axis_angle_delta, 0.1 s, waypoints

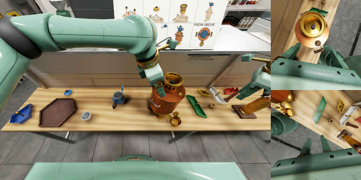R 377 -463 283, -2 -1 -100, 71 -71 -1, 32. L 403 -95 321, 6 -41 -91, -99 -15 0, 102. Base. Head 0 52. Camera 147 0 602, 62 0 -78, 0 -100 0

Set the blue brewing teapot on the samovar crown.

right position: 0.0 0.0 0.0; rotation: 0.95 -0.30 -0.03 0.4
left position: -0.5 4.0 -3.9; rotation: 0.15 0.02 -0.99 18.1
base: 0.0 0.0 0.0
head: 0.2 -0.1
